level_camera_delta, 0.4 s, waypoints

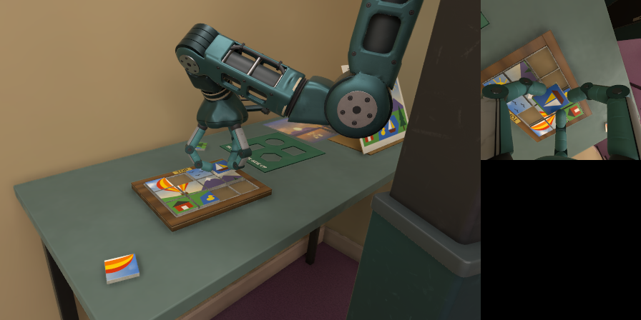R -16 304 618, 9 99 -13, -35 -9 -93, 42, tips 0 -34 138, 17 10 132, -29 17 138. Base. Camera 376, 2 42 91, 100 -4 0

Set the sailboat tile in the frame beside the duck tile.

R505510496500502501485t500511494i499499500m511491493 B500500500
